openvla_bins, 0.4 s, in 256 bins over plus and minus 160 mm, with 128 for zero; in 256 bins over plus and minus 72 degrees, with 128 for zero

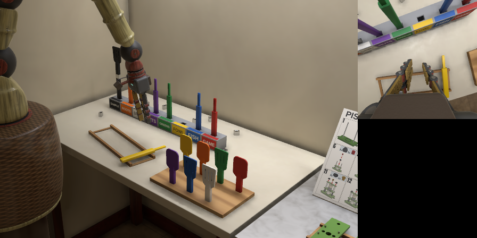R -130 -10 1896, 16 86 49, 51 35 -79, 30. Base. Camera 889, 0 -91 -42

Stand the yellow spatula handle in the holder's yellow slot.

127 143 108 117 121 146 58 128 128 128
